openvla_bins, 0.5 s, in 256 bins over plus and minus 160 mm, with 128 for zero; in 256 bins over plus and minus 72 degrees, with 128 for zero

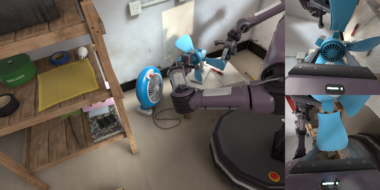R 474 -186 1144, -44 85 -27, 32 43 84, 99. L 318 -226 1204, 61 -42 67, 7 87 48, 85. Base. Camera 1285, -13 -69 -71

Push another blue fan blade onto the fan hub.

124 126 131 128 128 129 207 128 128 128 128 128 128 176 128 128 128
